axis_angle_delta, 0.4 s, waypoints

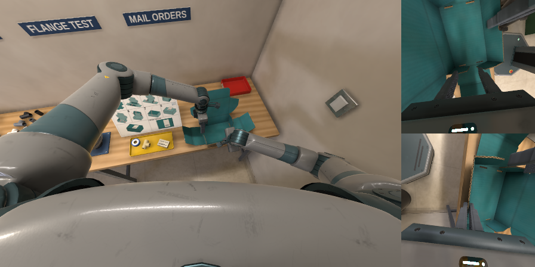R 473 -149 42, 37 8 -93, 90 20 38, 7. L 546 2 89, -6 -2 -100, -98 -20 7, 62. Base. Head 1 63. Camera 118 0 831, 46 1 -89, 2 -100 0

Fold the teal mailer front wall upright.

right position: 1.0 0.2 0.2; rotation: -0.23 0.97 -0.02 17.8; gripper: 0.7
left position: -0.2 0.1 -0.4; rotation: 0.10 0.97 0.23 0.6; gripper: 6.2
base: 0.0 0.0 -0.1
